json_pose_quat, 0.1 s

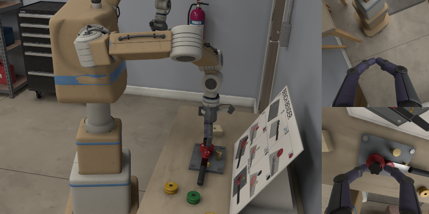R 428 -236 925, 0 0 -100, -8 -100 0, 39, tips 0 -28 146, 0 28 147. L 280 466 1065, -15 -20 -97, -82 58 1, 0, tips 0 8 145, 0 -5 146. Base. Camera 165 -1342 1599, 7 90 -43, 100 -7 1
{"right": {"position": [0.428, -0.236, 0.925], "rotation": [0.001, -0.999, 0.040, 0.002], "gripper": 0.039, "thumb": [0.000, -0.028, 0.146], "index": [0.000, 0.028, 0.147]}, "left": {"position": [0.280, 0.466, 1.065], "rotation": [0.114, 0.456, -0.881, 0.055], "gripper": 0.000, "thumb": [0.000, 0.008, 0.145], "index": [0.000, -0.005, 0.146]}, "base": [0.000, 0.000, 0.000]}

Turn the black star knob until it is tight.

{"right": {"position": [0.427, -0.236, 0.925], "rotation": [0.004, -0.995, -0.104, 0.002], "gripper": 0.030, "thumb": [0.000, -0.024, 0.146], "index": [0.000, 0.023, 0.147]}, "left": {"rotation": [0.113, 0.456, -0.881, 0.054], "thumb": [0.000, 0.006, 0.144], "index": [0.000, -0.002, 0.144]}}
